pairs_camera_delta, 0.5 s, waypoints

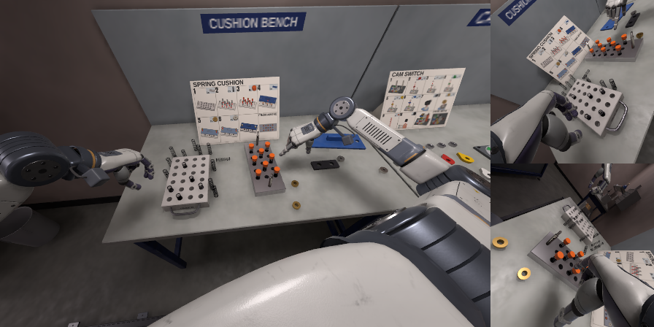R 201 -44 659, -3 53 85, -99 9 -9, 68, tips 15 -10 124, 15 103 125, 6 44 74, -10 41 66, -21 39 60. L -300 49 477, 0 65 76, -37 71 -60, 25, tips 15 -27 124, 24 -67 125, 6 -67 126, -10 -40 66, -21 -39 59. Base. Camera 587, 0 -65 -76

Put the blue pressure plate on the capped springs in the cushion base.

R: position x=+167 y=-69 z=+102 rotation rx=+21.3 ry=+3.1 rz=+5.7 grip=-1 thumb thumb_x=+0 thumb_y=+1 thumb_z=+0 index index_x=-1 index_y=+0 index_z=+0 middle middle_x=+0 middle_y=+0 middle_z=+0 ring ring_x=+0 ring_y=+0 ring_z=+0 little little_x=+0 little_y=+0 little_z=+0 | L: position x=+0 y=+0 z=+0 grip=+1 thumb thumb_x=+0 thumb_y=+0 thumb_z=+0 index index_x=+0 index_y=+0 index_z=+0 middle middle_x=+0 middle_y=+0 middle_z=+0 ring ring_x=+0 ring_y=+0 ring_z=+0 little little_x=+0 little_y=+0 little_z=-1 | base forward=+0 left=+0 turn_left=+0.0
